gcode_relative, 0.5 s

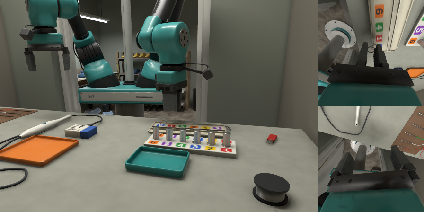R 566 -100 172, 0 0 -100, 31 -95 0, 94. L 611 303 58, 0 0 -100, 93 -37 0, 19. Camera 1236 352 217, -96 -14 -25, -14 99 -2

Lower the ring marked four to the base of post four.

T1 G91 G1 X-0.1 Y0.0 Z0.0
T2 G91 G1 X103.3 Y25.4 Z6.3 A0.2 B0.1 C8.5 S13.0
